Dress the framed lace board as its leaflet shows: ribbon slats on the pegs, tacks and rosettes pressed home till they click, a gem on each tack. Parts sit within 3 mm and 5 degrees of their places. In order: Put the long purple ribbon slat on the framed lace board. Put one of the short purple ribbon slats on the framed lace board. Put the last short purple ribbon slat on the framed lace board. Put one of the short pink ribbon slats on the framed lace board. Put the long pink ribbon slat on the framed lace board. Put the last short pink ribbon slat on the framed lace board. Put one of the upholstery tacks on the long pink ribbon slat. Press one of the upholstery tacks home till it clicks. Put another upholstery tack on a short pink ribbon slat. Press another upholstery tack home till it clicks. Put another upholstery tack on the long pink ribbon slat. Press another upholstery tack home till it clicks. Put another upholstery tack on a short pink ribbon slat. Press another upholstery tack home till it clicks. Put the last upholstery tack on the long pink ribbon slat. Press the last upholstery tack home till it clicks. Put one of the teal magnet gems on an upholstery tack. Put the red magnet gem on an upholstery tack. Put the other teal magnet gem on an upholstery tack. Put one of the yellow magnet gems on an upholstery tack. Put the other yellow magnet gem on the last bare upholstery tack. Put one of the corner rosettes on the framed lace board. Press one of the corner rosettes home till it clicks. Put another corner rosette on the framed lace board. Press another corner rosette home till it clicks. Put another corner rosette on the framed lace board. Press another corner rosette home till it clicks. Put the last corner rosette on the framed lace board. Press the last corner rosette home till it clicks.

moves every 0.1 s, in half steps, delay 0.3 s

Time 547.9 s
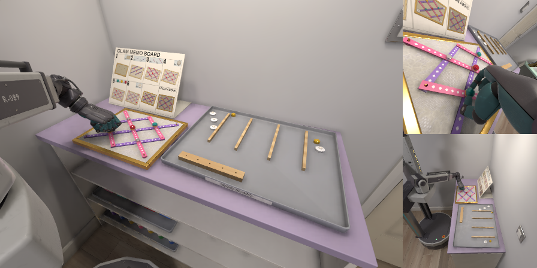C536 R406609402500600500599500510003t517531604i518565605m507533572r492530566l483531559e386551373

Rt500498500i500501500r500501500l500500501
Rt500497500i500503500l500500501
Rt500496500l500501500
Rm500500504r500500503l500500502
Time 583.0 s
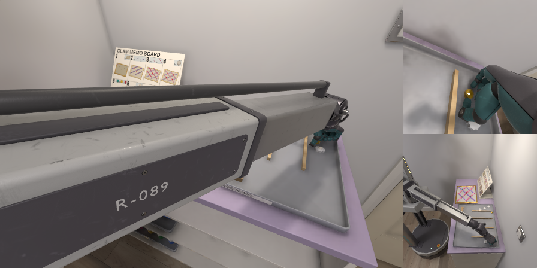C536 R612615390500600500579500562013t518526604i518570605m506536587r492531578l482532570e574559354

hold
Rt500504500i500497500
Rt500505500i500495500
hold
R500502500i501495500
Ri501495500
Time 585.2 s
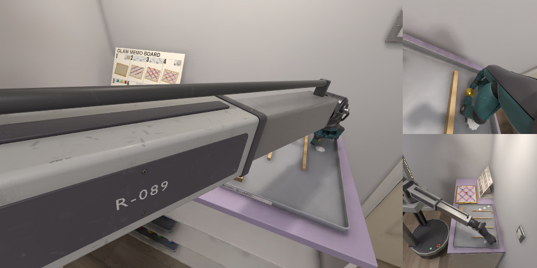C536 R612614390500600500579500562002t518531604i518564605m507532575r492528568l483531560e574558354

R471442502500492500500
R429464504500480500500
R396488505500472500500
R384498508500468500500
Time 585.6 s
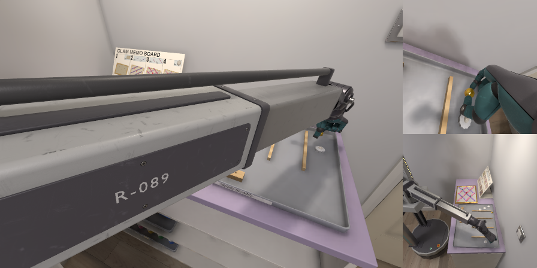C536 R611604390500600500578500562002t518531604i518564605m507532574r492529567l483531559e573551354

R384500508498468501500
R384502508499468503500
R382502508501468502500
R384502508501468502500
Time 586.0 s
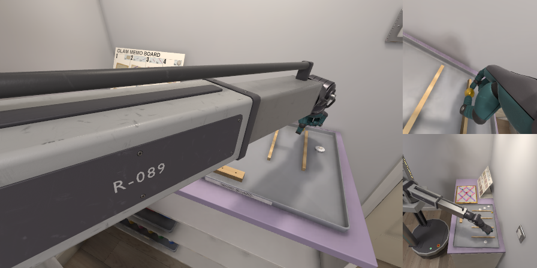C536 R590601391501600500565499576002t518531604i518564605m507532574r492529567l483531559e559546351

R384500508501468502500
R383500506499468503500
R385502505499470503500
R383502506501470502500
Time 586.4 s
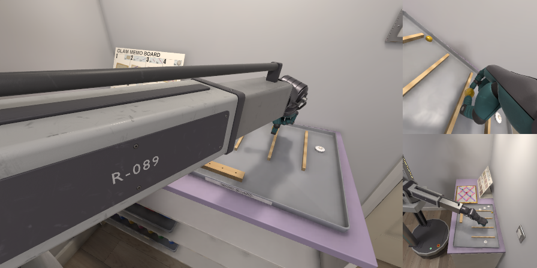C536 R566601392501600500546500589002t518531604i518564605m507532574r492529567l483531559e541546348

R383502506501470502500
R382502504501468502500
R384502503499468503500
R384502501499470503500
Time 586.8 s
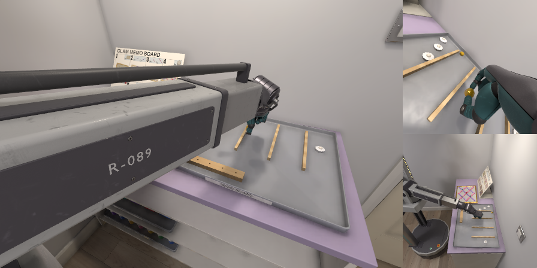C536 R542601393501600500526500597002t518531604i518564605m507532574r492529567l483531559e525546346

R384502501501470502500
R384502501501470502500
R384500501501470502500
R383500499501470502500
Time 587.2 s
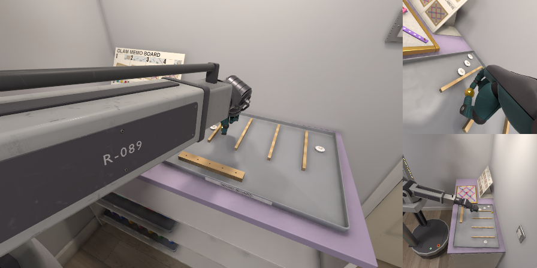C536 R517601393501600500504500600002t518531604i518564605m507532574r492529567l483531559e508545345

R382500498499472503500
R384502497499472503500
R384502497501470502500
R383502495501470502500
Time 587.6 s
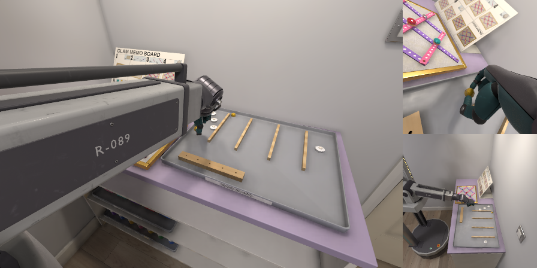C536 R493601392501600500483500599002t518531604i518564605m507532574r492529567l483531559e492545344

R385502494499470503500
R385502494499470503500
R387500494501472502500
R395500493501474502500
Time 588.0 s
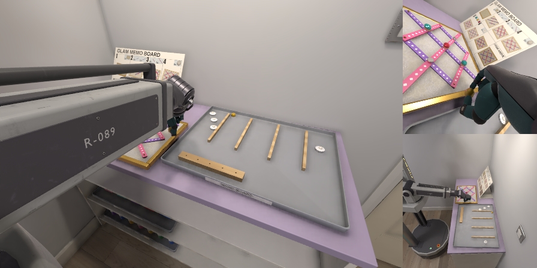C536 R469601391501600500463500593002t518531604i518564605m507532574r492529567l483531559e476545344

R415504494499478503500
R440514498499484503500
R466514499501490502500
R487508500
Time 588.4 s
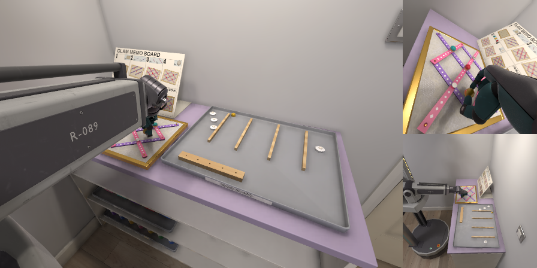C536 R446601389501600500446500584002t518531604i518564605m507532574r492529567l483531559e461545344

hold
hold
hold
hold
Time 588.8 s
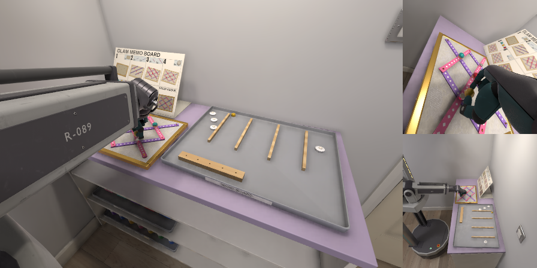C536 R439603389501600500441500581002t518531604i518564605m507532574r492529567l483531559e456546345

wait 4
R501506497
R501512497
R501516497
R501516497
R501514497t500503499i501495497m500501499r500501498l501500500
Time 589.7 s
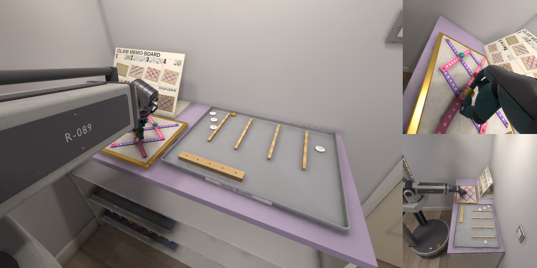C536 R439604389500600500441500581002t518531604i518564605m507532574r492529567l483531559e456547345

R502512499
R502510499
R503508501
R503506501
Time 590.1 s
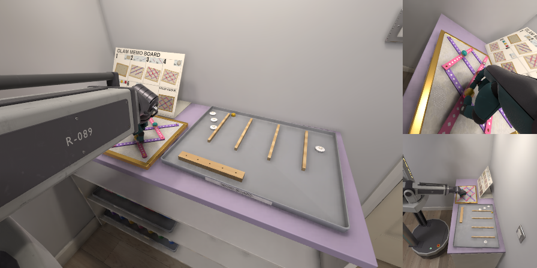C536 R439607388500600500441500581002t518531604i519564605m507532573r492529567l483531559e456550344

R503506501
hold
hold
hold
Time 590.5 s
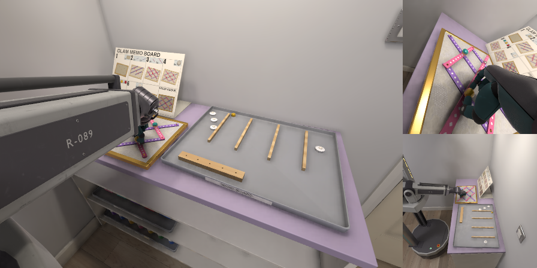C536 R439609388500600500441500581002t518531604i519563604m507533573r492529566l483531559e456551345

Rt500501499i500498499
Rt499500500i500500501r500500501
Rt500499500i500501500r500500501
Rr500500499
Rt500498500i500501499r500500499
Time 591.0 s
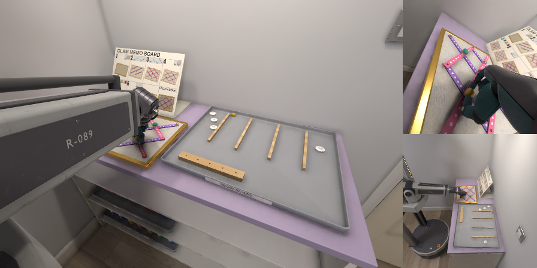C536 R439609388500600500441500581002t518531604i519564604m507533573r492529566l483531559e456551345

Rt500498500i500501500
Rt500495500i500504500
Rt500497500i500503500
Ri499502500m500501507r499500503l499500505
Ri499501501m500502509r499501507
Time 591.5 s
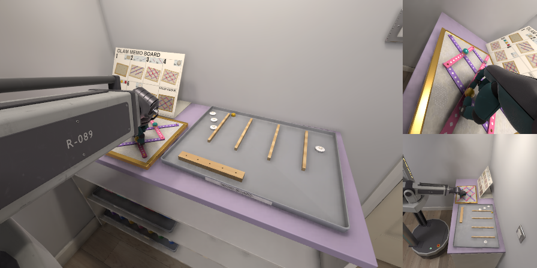C536 R439609388500600500441500581005t518529604i519566604m507533573r493529567l483531559e456551345

Rm500503509
Rt499500500m500502508r499502506l500500505
Rr500501505l500502507
hold
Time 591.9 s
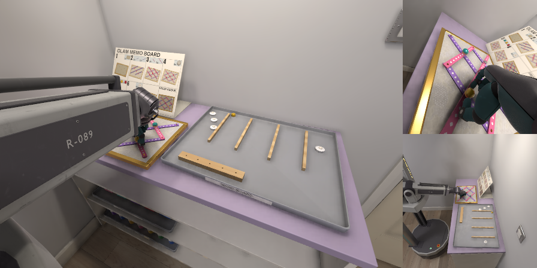C536 R439609388500600500441500581010t518526604i518569605m507534578r492529570l482531562e456551345

Rm500501502r500500502l500501502
R502496499l500500502
R502490499
R502484499
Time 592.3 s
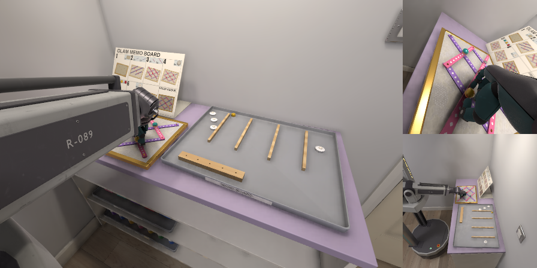C536 R439609388500600500441500581011t517526604i518569605m507535586r492531578l482532569e456551345

R503484501
R503484501
R504484501
R504488499
